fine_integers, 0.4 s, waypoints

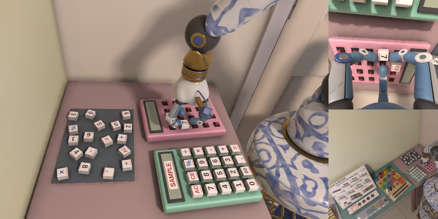R 403 -75 42, -1 0 -100, 93 -37 -1, 27, tips 0 -22 133, 19 12 133, -17 10 132. Base. Camera 561 385 505, -16 -73 -67, -99 11 11
40310,-7531,4208,-25943,-17599,47,2677,0,-2195,13285,1887,1186,13342,-1733,983,13171,0,0,0

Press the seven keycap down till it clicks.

40315,-7453,4662,-25943,-17599,47,2603,0,-1917,13284,1695,956,13260,-1690,1004,13260,8,-7,-4
